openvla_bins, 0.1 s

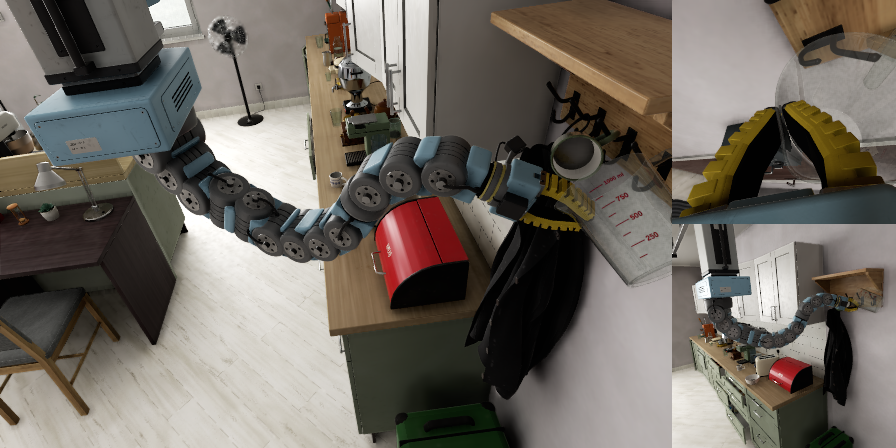R 382 -11 629, 92 37 -14, 13 -61 -78, 1. Base. Camera 2041, -11 -78 -62

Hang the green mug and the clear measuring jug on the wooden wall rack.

131 131 129 126 126 128 0 128 128 128
